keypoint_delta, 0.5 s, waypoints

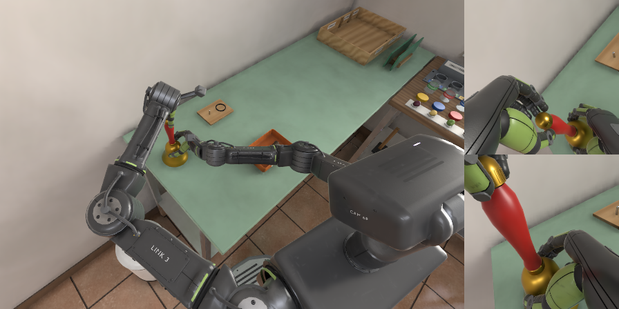R -172 793 582, -80 60 -1, -2 -1 100, 55, tips 15 10 125, 24 78 126, 7 83 125, -10 42 56, -22 42 51. L -168 641 580, 0 100 1, 43 1 -90, 27, tips 15 -26 124, 21 -68 125, 4 -67 125, -13 -68 122, -28 -70 109. Base. Camera 855, 6 82 57, 100 -7 0

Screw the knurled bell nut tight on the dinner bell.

R500501501501499514501499485t501521498i499491499m500490498r500499500l500500500 L501500504516499535481500464t500495500i500504500m500504500r501505500l500505500
